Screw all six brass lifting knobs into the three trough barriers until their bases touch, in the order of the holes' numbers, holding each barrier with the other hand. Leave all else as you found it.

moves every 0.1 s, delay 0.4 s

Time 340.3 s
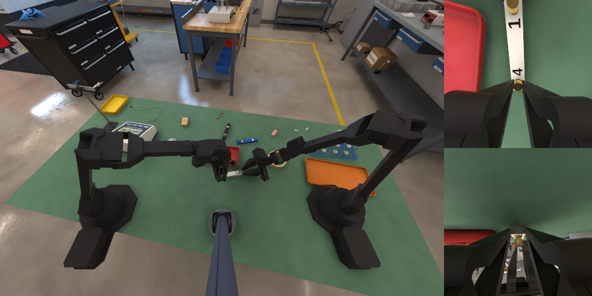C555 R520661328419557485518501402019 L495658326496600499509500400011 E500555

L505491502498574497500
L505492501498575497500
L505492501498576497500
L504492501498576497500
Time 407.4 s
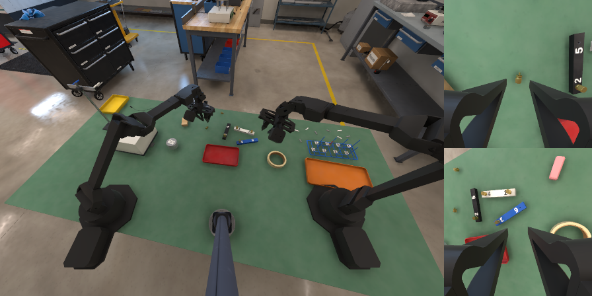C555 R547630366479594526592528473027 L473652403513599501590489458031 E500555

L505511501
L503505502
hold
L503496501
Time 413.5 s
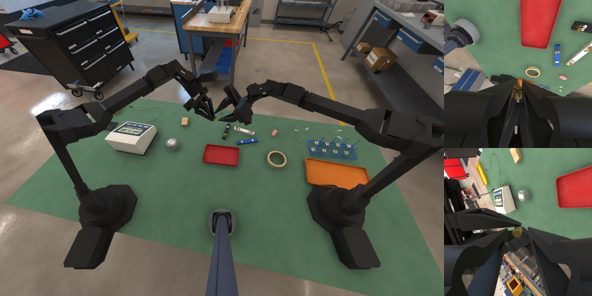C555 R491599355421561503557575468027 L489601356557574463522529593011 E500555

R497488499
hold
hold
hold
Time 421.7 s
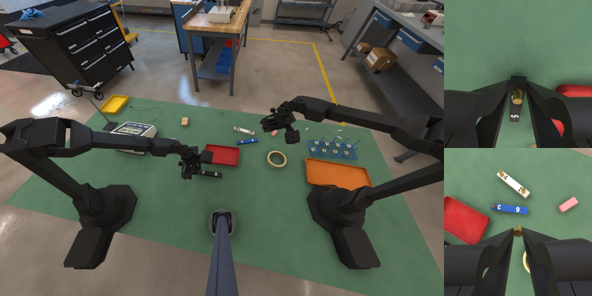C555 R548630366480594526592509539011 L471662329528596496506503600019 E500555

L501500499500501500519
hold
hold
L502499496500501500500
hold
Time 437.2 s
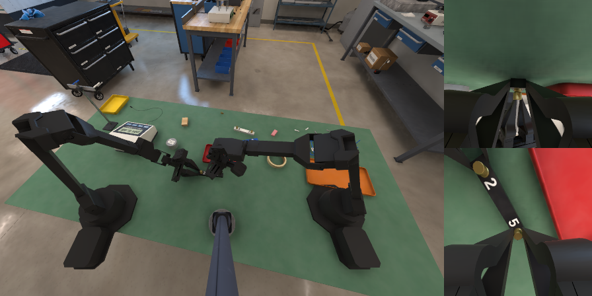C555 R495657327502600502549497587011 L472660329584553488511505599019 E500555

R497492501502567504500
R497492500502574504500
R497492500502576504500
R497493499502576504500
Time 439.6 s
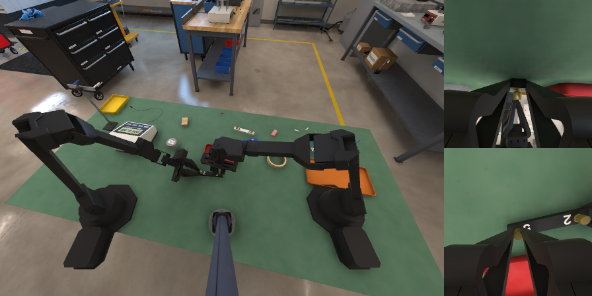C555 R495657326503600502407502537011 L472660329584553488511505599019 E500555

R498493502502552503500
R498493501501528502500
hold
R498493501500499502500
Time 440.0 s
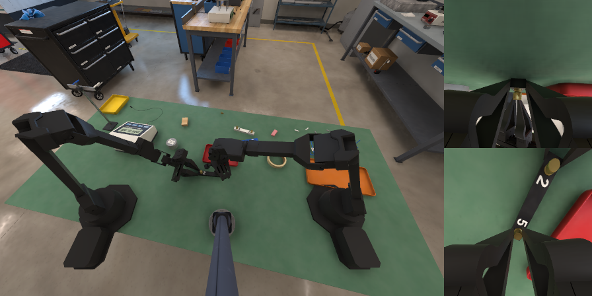C555 R495657326502600502471499596011 L472660329584553488511505599019 E500555

R497493501500476501500
R497493501500452501500
R498493501500434500500
R498493501499426500500
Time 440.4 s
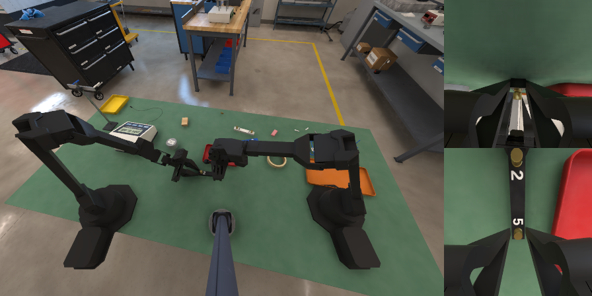C555 R495657326502600502505498600021 L472660329584553488511505599019 E500555

R498493501499423500500
R498493501499423500500
R498492501499424500500
R498492502499423499500
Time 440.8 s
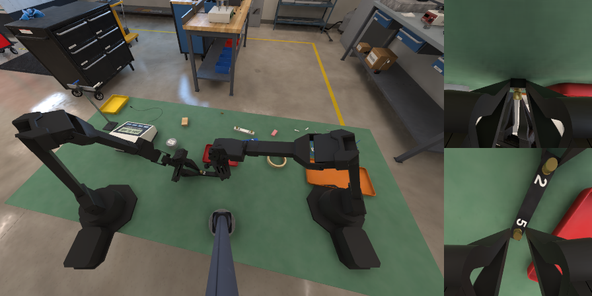C555 R495657326502600502453499588021 L472660329584553488511505599019 E500555

R498492502499424499500
R497492502499424500500
R496491502499423501500
R495491502499423501500
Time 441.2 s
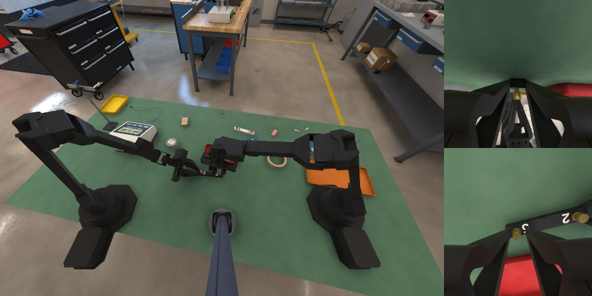C555 R495657326502600502402502518021 L472660329584553488511505599019 E500555

R495491502500424501500
R495491502500424501500
R495491502500423501500
R495491501499423501500
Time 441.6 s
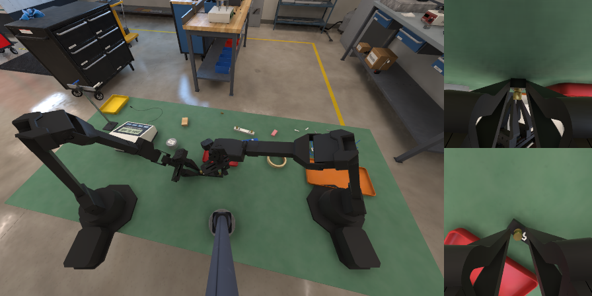C555 R495658326503600502425504434021 L472660329584553488511505599019 E500555

R496491501499423500500
R496491501499423500500
R496491501499423500500
R496491501499423501500
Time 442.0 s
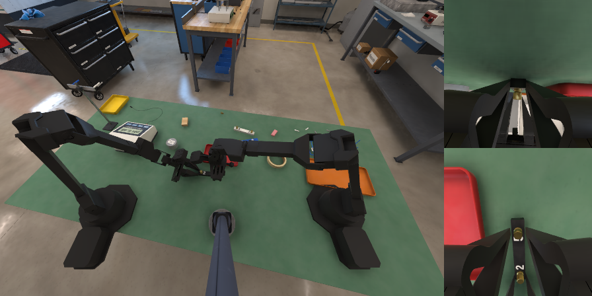C555 R495658326503600502504502400021 L472660329584553488511505599019 E500555

R496491501499423501500
R496491501499423501500
R497491501499423500500
R497491501499423500500
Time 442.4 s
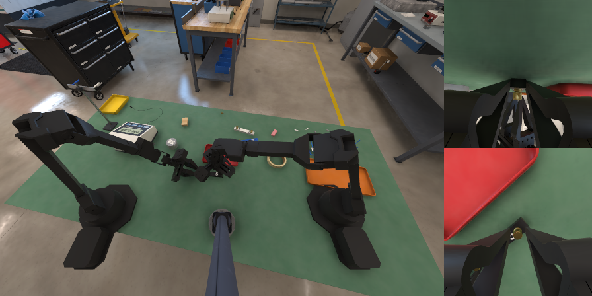C555 R495658326503600502580499440021 L472660329584553488511505599019 E500555

R497491501499424500500
R496491501500428501500
R496491501500449501500
R496491501500472502500
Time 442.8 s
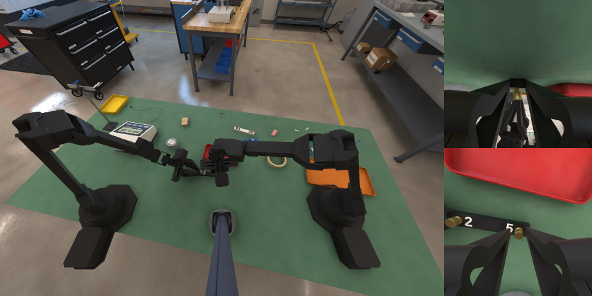C555 R495658326503600502597497526021 L472660329584553488511505599019 E500555

hold
hold
R497491501501499502479
hold
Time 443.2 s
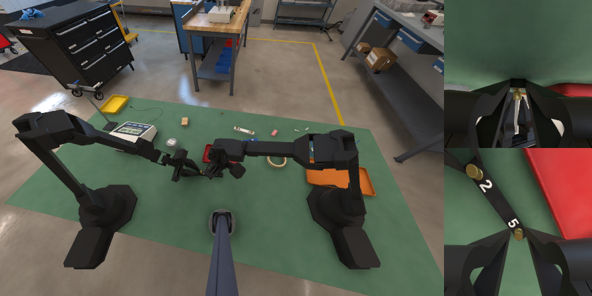C555 R495658326503600502554497584021 L472660329584553488511505599019 E500555

hold
R497491500
R497491500501503502500
R497491500501524503500
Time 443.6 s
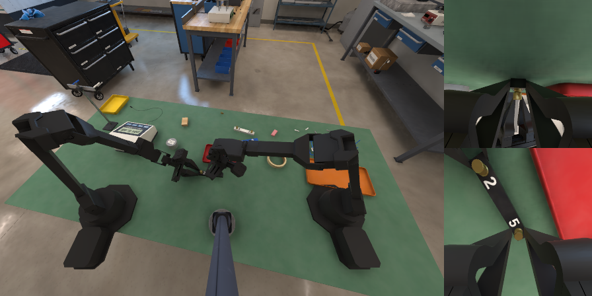C555 R495658326503600502550497587012 L472660329584553488511505599019 E500555

R497492500501549504500
R497492500502567504500
R497492500502574504500
R496492500502576504500
R496492499502577504500
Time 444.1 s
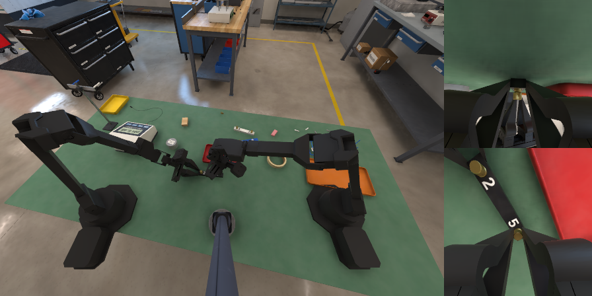C555 R495658326503600502555496583011 L472660329584553488511505599019 E500555

R496492499502577504500
R496492499502576504500
R496492499502576504500
R496492499502576505500
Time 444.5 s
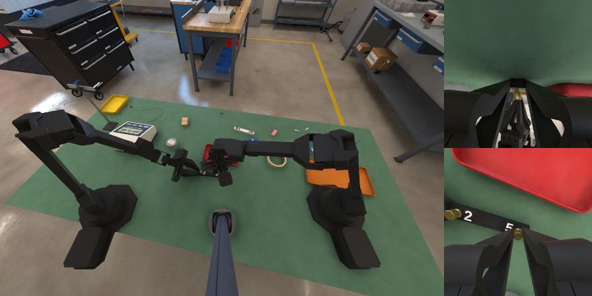C555 R495658327503600503598497517011 L472660329584553488511505599019 E500555

R495492499502577505500
R495492499502577505500
R495492500502576505500
R495492500502576505500
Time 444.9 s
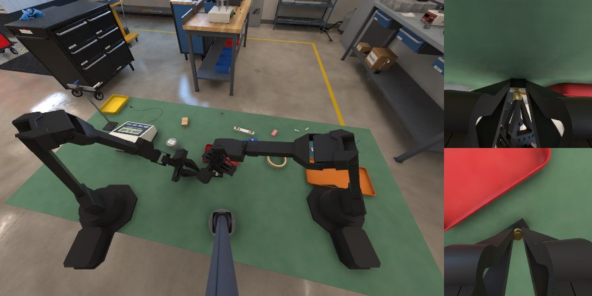C555 R495658327503600502575499434011 L472660329584553488511505599019 E500555

R495492500502576505500
R495492501502577505500
R495492501503577504500
R496492501503577504500
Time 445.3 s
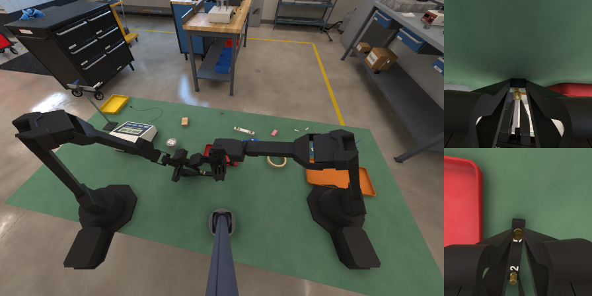C555 R495658326504600502495502400011 L472660329584553488511505599019 E500555

R496492502503577504500
R496492502502577504500
R496492502502577504500
R497492502502577504500
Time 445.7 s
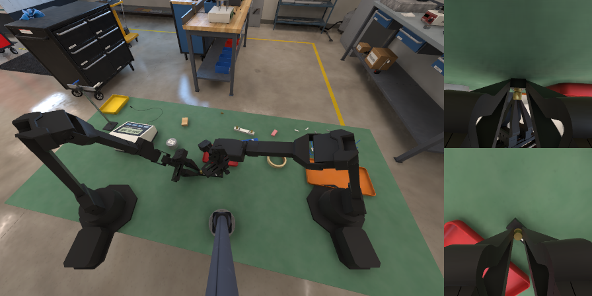C555 R495658326503600502419504441011 L472660329584553488511505599019 E500555

R497492502502577504500
R497492502502577504500
R497492502502577504500
R497492502502573504510
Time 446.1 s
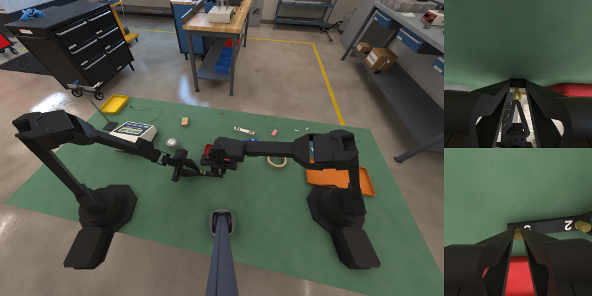C555 R495658326503600502404502527011 L472660329584553488511505599019 E500555

R497492502502552503500
R498492501501529503500
hold
R498492501501499502500
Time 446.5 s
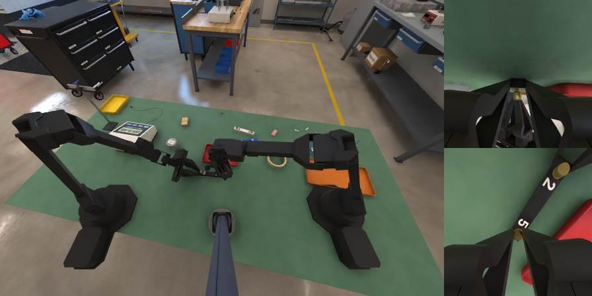C555 R495658326503600502460499592011 L472660329584553488511505599019 E500555

R497491501500476501500
R497491501500451501500
R497491501499433501500
R496491501499426501500
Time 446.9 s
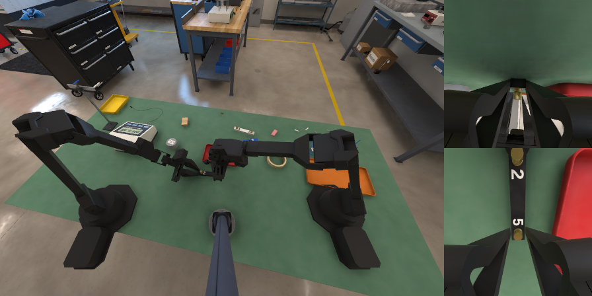C555 R495658326502600502505498600021 L472660329584553488511505599019 E500555

R497491501499424500500
R497491502499424500500
R497491502499424500500
R496491502499423501500
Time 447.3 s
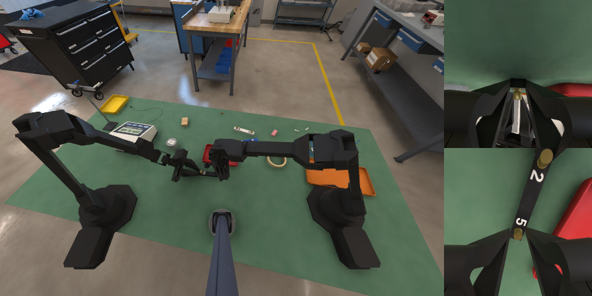C555 R495658326503600502462499593021 L472660329584553488511505599019 E500555

R496491502499423501500
R495491502499423501500
R496491502499423501500
R496491502500423501500
